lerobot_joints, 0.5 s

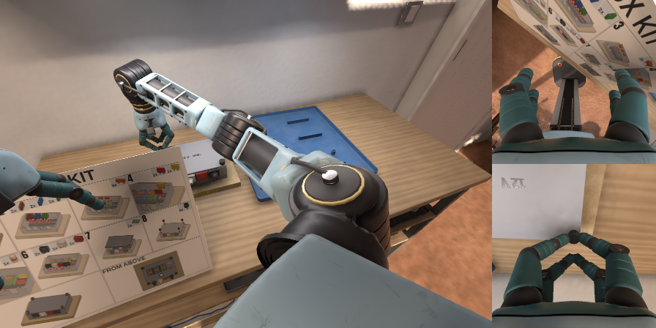R joints 65 34 -36 54 -134 102 131, 610 -390 97, 7 -5 -100, 61 79 0, 10, tips 18 -13 129, 19 13 130, -19 4 131, -19 -5 131. L joints 115 6 -89 84 -66 96 -11, 409 -52 266, 0 0 -100, 0 -100 0, 112, tips 19 66 131, 19 -66 131, -19 -66 131, -19 66 131. Torso joints 691. Base. Head -59 45. Camera 96 -71 543, 36 -61 -71, -86 -51 0
{"right_j1.pos": 65.3, "right_j2.pos": 34.4, "right_j3.pos": -36.4, "right_j4.pos": 54.1, "right_j5.pos": -134.0, "right_j6.pos": 102.3, "right_j7.pos": 130.6, "right_grip.pos": 9, "right_thumb_x.pos": 17.5, "right_thumb_y.pos": -13.3, "right_thumb_z.pos": 129.1, "right_index_x.pos": 18.6, "right_index_y.pos": 13.2, "right_index_z.pos": 130.0, "right_middle_x.pos": -18.6, "right_middle_y.pos": 4.0, "right_middle_z.pos": 130.6, "right_ring_x.pos": -18.6, "right_ring_y.pos": -5.0, "right_ring_z.pos": 130.5, "left_j1.pos": 114.6, "left_j2.pos": 6.4, "left_j3.pos": -89.2, "left_j4.pos": 83.6, "left_j5.pos": -66.1, "left_j6.pos": 96.0, "left_j7.pos": -11.4, "left_grip.pos": 100, "left_thumb_x.pos": 18.6, "left_thumb_y.pos": 66.1, "left_thumb_z.pos": 131.0, "left_index_x.pos": 18.6, "left_index_y.pos": -66.1, "left_index_z.pos": 131.1, "left_middle_x.pos": -18.6, "left_middle_y.pos": -66.1, "left_middle_z.pos": 131.1, "left_ring_x.pos": -18.6, "left_ring_y.pos": 66.1, "left_ring_z.pos": 131.0, "t1.pos": 691.1, "forward.pos": 0.0, "left.pos": 0.0, "turn_left.pos": 0.0, "pan.pos": -59.1, "tilt.pos": 45.1}

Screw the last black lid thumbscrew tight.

{"right_j1.pos": 65.1, "right_j2.pos": 34.1, "right_j3.pos": -35.4, "right_j4.pos": 54.0, "right_j5.pos": -135.4, "right_j6.pos": 103.2, "right_j7.pos": 141.1, "right_grip.pos": 0, "right_thumb_x.pos": 18.5, "right_thumb_y.pos": 14.5, "right_thumb_z.pos": 111.9, "right_index_x.pos": 18.6, "right_index_y.pos": -28.1, "right_index_z.pos": 96.4, "right_middle_x.pos": -18.6, "right_middle_y.pos": -37.3, "right_middle_z.pos": 90.9, "right_ring_x.pos": -18.6, "right_ring_y.pos": 36.4, "right_ring_z.pos": 91.9, "left_j1.pos": 114.6, "left_j2.pos": 6.3, "left_j3.pos": -89.2, "left_j4.pos": 83.5, "left_j5.pos": -66.1, "left_j6.pos": 96.0, "left_j7.pos": -11.3, "left_grip.pos": 100, "left_thumb_x.pos": 18.6, "left_thumb_y.pos": 66.1, "left_thumb_z.pos": 131.0, "left_index_x.pos": 18.6, "left_index_y.pos": -66.1, "left_index_z.pos": 131.1, "left_middle_x.pos": -18.6, "left_middle_y.pos": -66.1, "left_middle_z.pos": 131.0, "left_ring_x.pos": -18.6, "left_ring_y.pos": 66.1, "left_ring_z.pos": 131.0, "t1.pos": 691.1, "forward.pos": 0.0, "left.pos": 0.0, "turn_left.pos": 0.0, "pan.pos": -59.0, "tilt.pos": 45.1}
